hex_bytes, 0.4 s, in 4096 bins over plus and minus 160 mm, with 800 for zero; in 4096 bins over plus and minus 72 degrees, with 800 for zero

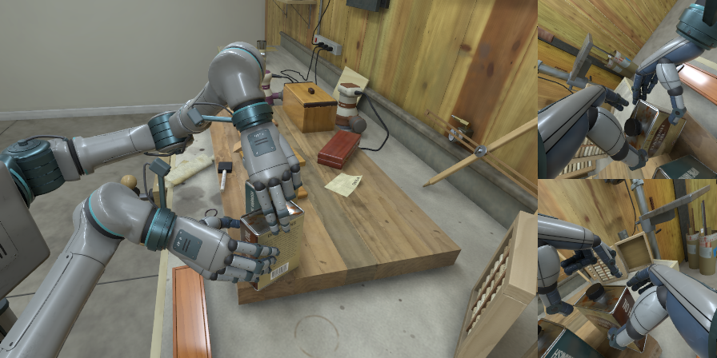R -17 372 378, 67 48 57, 65 -2 -76, 81, tips 15 -1 121, 21 95 121, 4 95 123, -13 96 119, -27 95 102. L 12 325 408, 23 97 12, -26 -6 96, 84, tips 15 2 122, 24 -97 121, 6 -97 123, -9 -32 78, -18 -32 70. Camera 557, 1 55 83, 100 -2 0

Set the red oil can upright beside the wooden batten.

73D9553E775C7F785F23880080080080080080080080080080080080080080080083A7E17F67A86C074F193800800800800800800800800800800800800800800800
